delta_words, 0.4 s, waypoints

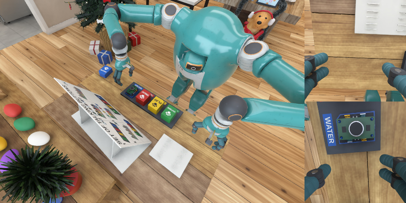R -135 618 595, 1 100 -1, -63 0 -78, 72, tips 0 -45 145, 12 44 147, -12 44 147. L 241 577 226, -1 100 0, -80 -1 61, 80, tips 0 49 146, 12 -48 146, -12 -48 147. Base. Camera 711, 3 82 58, 100 -4 0

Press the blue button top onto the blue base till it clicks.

R left 74 down 2 away 59 cw 38 open 1t500500500i500501500m500501500 L down 1 tipaway 0 open 1t500500500i500499500m500499500 B500500500
